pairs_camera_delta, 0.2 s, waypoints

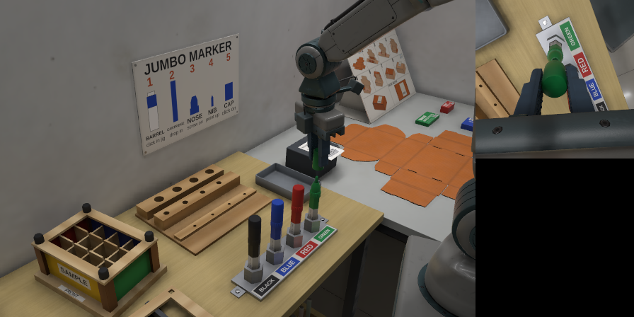R 175 -3 941, 9 85 52, 45 43 -78, 24. Camera 652, 0 -87 -49

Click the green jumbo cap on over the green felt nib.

position x=+0 y=+12 z=+7 rotation rx=+0.0 ry=-1.5 rz=-0.8 grip=-24
